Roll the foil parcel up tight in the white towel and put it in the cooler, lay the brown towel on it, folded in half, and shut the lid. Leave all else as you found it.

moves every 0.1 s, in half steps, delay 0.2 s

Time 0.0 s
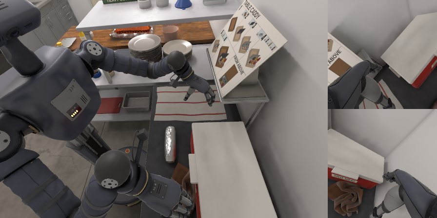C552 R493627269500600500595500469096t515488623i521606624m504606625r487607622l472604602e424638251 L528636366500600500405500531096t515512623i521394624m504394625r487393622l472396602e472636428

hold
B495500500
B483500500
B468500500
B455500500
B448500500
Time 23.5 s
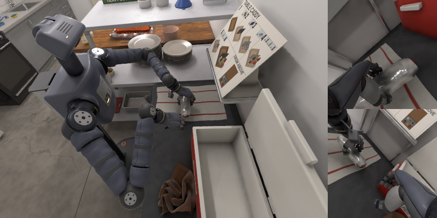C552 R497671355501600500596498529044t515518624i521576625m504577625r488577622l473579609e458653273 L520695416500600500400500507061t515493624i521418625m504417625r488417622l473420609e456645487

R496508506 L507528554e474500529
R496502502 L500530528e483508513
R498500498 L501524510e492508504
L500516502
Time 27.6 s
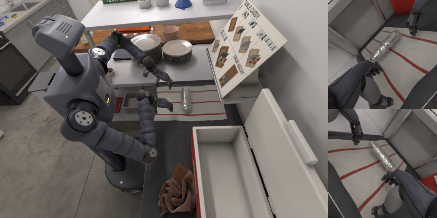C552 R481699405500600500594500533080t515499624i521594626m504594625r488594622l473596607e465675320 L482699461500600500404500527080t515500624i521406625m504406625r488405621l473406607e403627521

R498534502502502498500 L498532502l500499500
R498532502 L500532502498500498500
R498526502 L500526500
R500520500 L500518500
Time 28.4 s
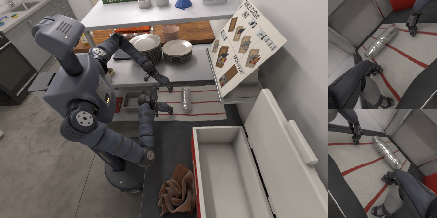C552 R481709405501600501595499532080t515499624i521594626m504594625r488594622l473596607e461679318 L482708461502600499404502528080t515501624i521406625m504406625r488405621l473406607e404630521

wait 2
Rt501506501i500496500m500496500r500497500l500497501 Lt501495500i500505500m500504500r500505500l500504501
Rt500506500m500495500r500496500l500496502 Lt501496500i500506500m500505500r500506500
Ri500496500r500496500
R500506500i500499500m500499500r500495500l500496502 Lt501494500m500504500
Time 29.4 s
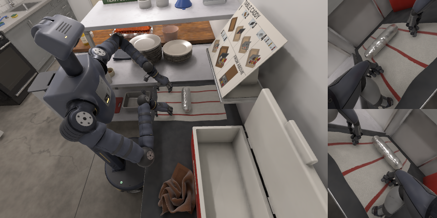C552 R480709405501600501595499532075t514501624i521589626m504593625r488588622l473589609e461679318 L482708461501600499404502529075t515500624i521412625m504409625r488412621l474414610e404631521

Rt502524497i500492499m500492499r500494500l499498499 Lt502476498i500508499m500507499r500504500l499500498
Rt502520497i500492499m500492499r500491500l499495499 Lt502477497i500508499m500507499r500506500l499503498
Rt501493500i500506500m500499500r500499500l500501498 L508508500500500498500t501501499i500493500m500502500r500501500l499499499
Rt500486501l500504499 Lr500498500l499496499
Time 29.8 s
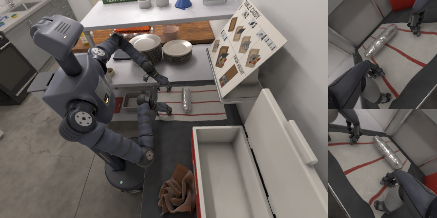C552 R479708405501600501595499532047t515517624i521576625m504583625r488584622l473583611e461679318 L481708461501600500404501528053t514488625i521424625m504416625r488417621l474418611e404631521

Rt500483501 Lt501506500
Rt500484500 Lt501505500i500497500
Rt499484500
R500500500500500500500t499485500 L500500500500500500500
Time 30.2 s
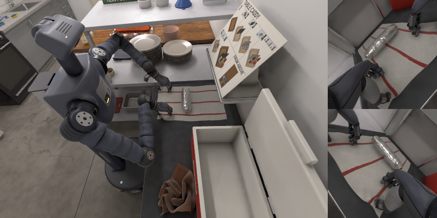C552 R481708406501600501595499532048t516518624i521582625m504582625r488582622l473585609e461679318 L482708461501600500404501529055t515488624i521418625m504418625r488417621l472416609e404631521

Rt499487500 Lt501503501
R500500500 L500500500
Rt500504500
Rt500507500
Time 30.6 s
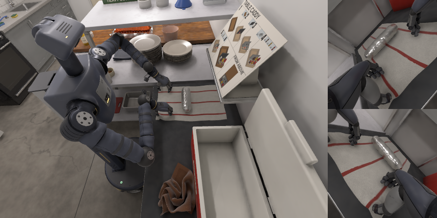C552 R481708406501600501595499532063t515504624i521582625m504582625r488583622l473585609e462679318 L482708461501600500404501529057t515490624i521418625m504418625r488417621l472415609e405631520

Rt500508500 Lt500501500
Rt500506500
Rt500505500
hold
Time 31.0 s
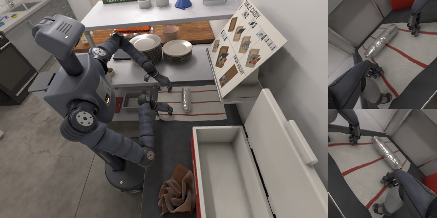C552 R481708406501600501595499532059t515508624i521582625m504582625r488583622l473585609e461679318 L482708461501600500404501529057t515490625i521418625m504418625r488417621l472415609e404631521

Rt500504500 Lt500501500
hold
Rt500502501
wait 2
R500502500t500499500i500502500m500503500r500502500l500502500 L500502500t500501500m500499500
R500504500t500496500i500503500m500504500r500504500 L500504500
R500506500i500503500l500503500 L500506500
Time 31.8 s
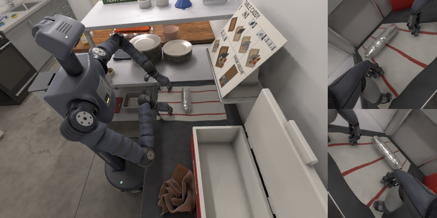C552 R481708406501600501595499532054t515513625i521582625m504582625r488583622l473585609e461679318 L482708461501600500404501529056t515489625i521418625m504418625r488417621l472415609e404631521

Rt500495500r500502500
Rt500495499
Rt500494499 L500506502
Rt500493499 Lt501500500
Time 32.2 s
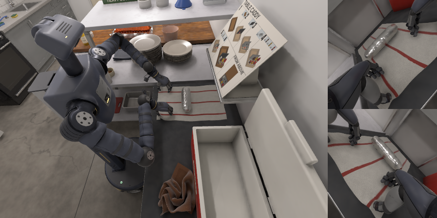C552 R481708406501600501595499532059t515512625i521585625m504585625r488586622l472589609e461679318 L482708461501600500404501529057t515489624i521418625m504417625r488417621l472415609e405631520

hold
Rt501494500
hold
Rt500502501i500496500m500496500r500496500l500497500 Lt500496500i500504500m500504500r500504500l500505500
Rt500504500i500498500m500499500r500494500l500493500 Lt500495500m500505500r500505500
Rt501512500i500495500m500498500 Lt500498500i500501500m501500500r500506500l500505500
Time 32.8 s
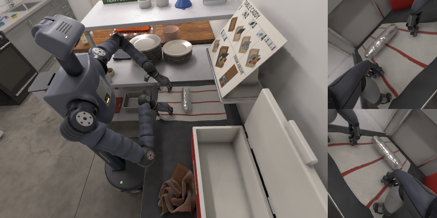C552 R481708406501600501595499532062t515508624i521585625m504586625r488586622l472589609e461679318 L482708461501600500404501529057t515489624i521418625m504417625r488417621l472415609e405631520

Rt500502500i500499500r500496500 Lt501489500i500504500m500502500r500505500l500503500
Rt501510500i500494500m500496500r500496500l500497500 Lt501481498i500508499m500503499l500503500
Rt501500500i500499500m500497500r500501500l500502500 Lt502476496i500511499m500506499
Rt501506500i500497500m500499500r500497500l500498500 Lt502476496i500510499m500506499r500502500l500503500
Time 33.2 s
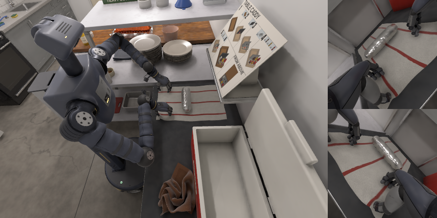C552 R481708406501600501595499532056t515511624i521581625m504583625r488580622l473582609e461679318 L482708461501600500404501529053t515488624i521421625m504419625r488423621l472421609e405631520

Rt501500500i500497500m500497500l500498500 Lt502481496i499508499m500507500r500505500l500505500
Rm500495500 Li499507499m500507500r500507500l500507500
Rl500498500 Lt500499500r500507500l500507500
Rt500508500i500497500m501500500r500496500l500496500 Lt499504502i500502500m500504500r500506500l500506500
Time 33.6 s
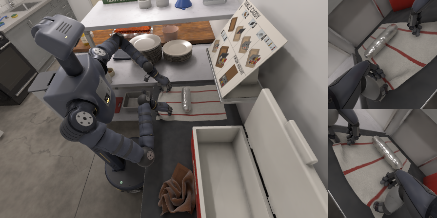C552 R481708406500600501595499532053t515511624i521578625m504581625r488578622l472580609e461679318 L482709461501600500404501529020t517464621i521432624m504427624r488426621l472425609e405631520

Rt501517499i500493499m500499500l500496500 Lt499507503r500505500l500505500
Rt502526496i500489498m500497499 Lt499507502i501498501
Rt502526496i500490498m500495499r500498500l500497500 Lt499506502r500503500l500502500
Rt500498501i500505501m500500501r500503500l500503500 Li500498501l500502500
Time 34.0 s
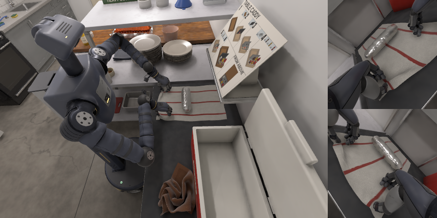C552 R481708406500600501595499532049t515512624i521574625m504577625r488574622l472576609e461679318 L482709461502600500404502529017t516465622i520436624m504430625r488434621l472433609e405631520

Rt499486503i500510502 Lt499506502m500501501
Rt498483502
R498504500t499485501 Lm500501500r500501500l500501500
R500500500t499487501m500502500 L500500500500500500500
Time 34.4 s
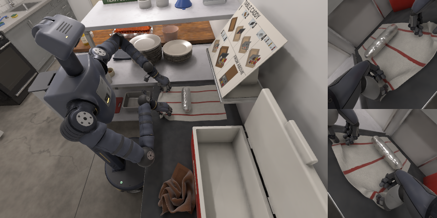C552 R481708406501600501595498532030t516528623i521572625m504574625r488575622l472577610e461679318 L482709461502600500404502529019t516467623i521435625m504431625r488437621l472435609e405631520

Rt499489501 Lt499504501m500502500
Rm500501500
Rm500499500
Li500501500r500501500l500501500
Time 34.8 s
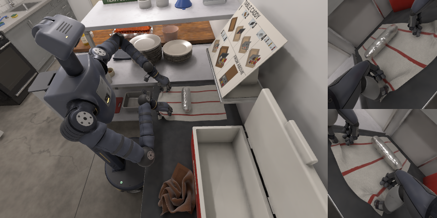C552 R482708406501600501595499532046t515515625i521576626m504577626r488576622l472578609e462679318 L483708461502600499404502529021t516469624i521434625m504432625r488438621l472436609e405631520

Rt500498500
Ri500501500m500501500r500501500l500501500
hold
R500504500t500499500
Rt500500499r500501500
R500506500t500501500 Lt500504501i500498500r500498500l500498500
Rt501501500 Lt500511501i500492500m500494500r500488500l500490500
Lt499513501
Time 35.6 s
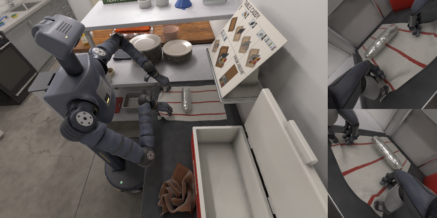C552 R481708406501600501595499532048t514513624i521577626m504577626r488577622l472579610e461679318 L482708461502600500404502529020t515470624i521435625m504433625r488439621l472437609e405631520

Rt501502500 Lt499514500l500490500
Rt501503500 Lt499511500l500495500
Lt500508500
Rt501504500
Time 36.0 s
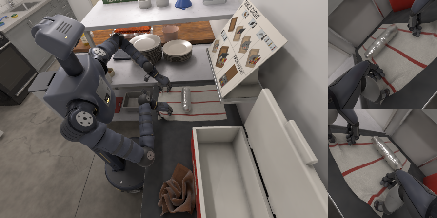C552 R481708406501600501595499532048t514514624i521577626m504577625r488577622l472579610e461679318 L482708461502600500404502529037t515480624i521427625m504428625r488427621l473426609e405631520

Ri500497499m500498499r500498500
Rt501506500i500497500m500496500r500497500l500497500 Lt500502501
hold
Lt500501501
Rt501506500i500497500r500494500l500494500 Lt501500500
